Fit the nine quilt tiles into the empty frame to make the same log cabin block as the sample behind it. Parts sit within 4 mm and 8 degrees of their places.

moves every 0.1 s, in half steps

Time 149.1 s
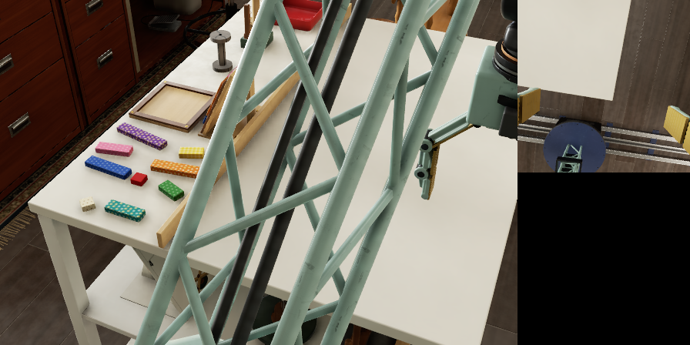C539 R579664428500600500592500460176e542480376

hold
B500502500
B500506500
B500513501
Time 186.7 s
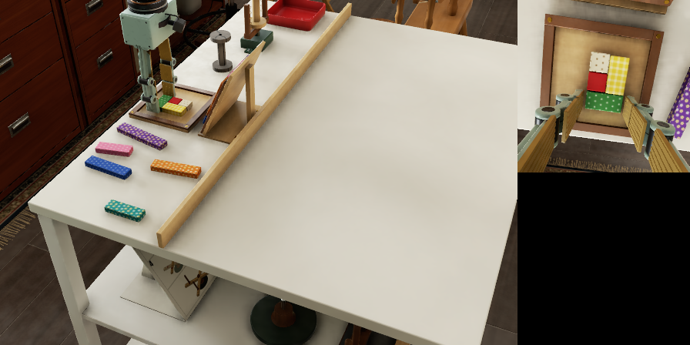C539 R429719597500600500458500409064e393572503

R500500500
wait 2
R500484500
R500468498500500500532
R500456482500492500500
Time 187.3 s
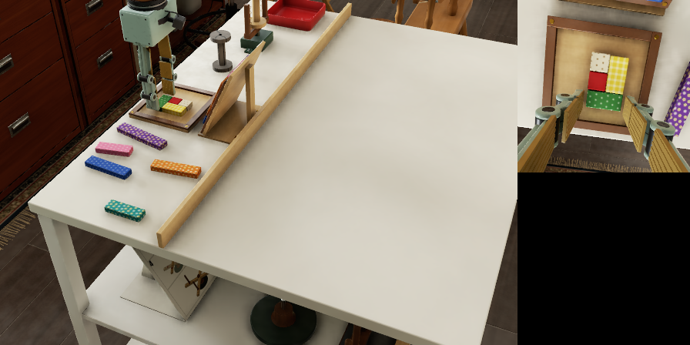C539 R429716597500600500458500409064e393570502

R498460464500482500500
R497472442500472500500
R495482424498466500500
R496494416498462500500
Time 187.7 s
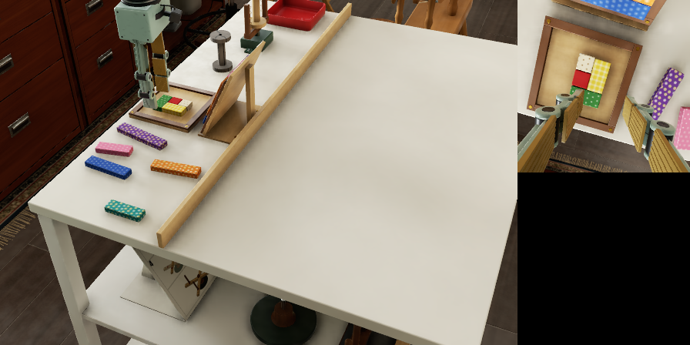C539 R429710586501600501475501403064e393556496

R498494414498462500500
R498496414496462500500
R496498416496462500500
R494498416496462500500
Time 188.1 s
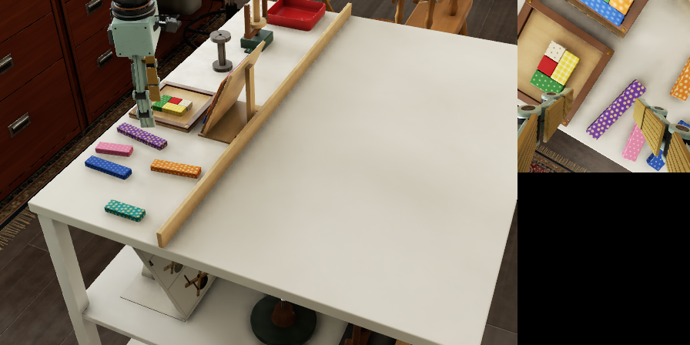C539 R428709568501600502503502400096e393543488

R496498416496462500500
R496500416494462503500
R496500416494464503500
R496498416496464500500
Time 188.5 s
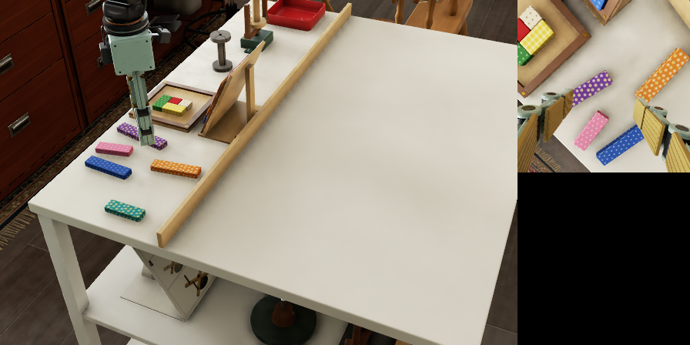C539 R426709550500600502531502405096e394534480

R496500416496462500500
R496502416496462500500
R498502416496464500500
R496500416496462500500
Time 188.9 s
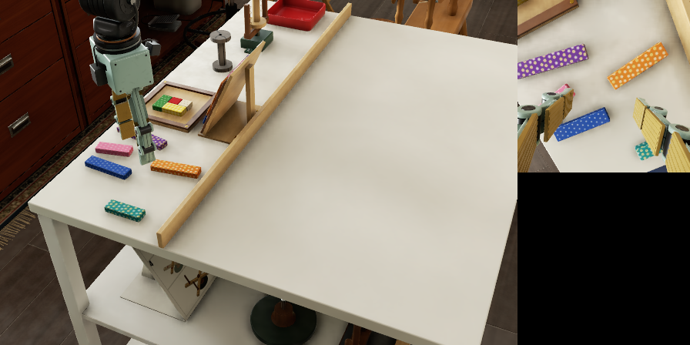C539 R425709533500600502555501417096e395526473

R496502416496462500500
R496506416496464500500
R496504416496464500500
R496508416496462500500
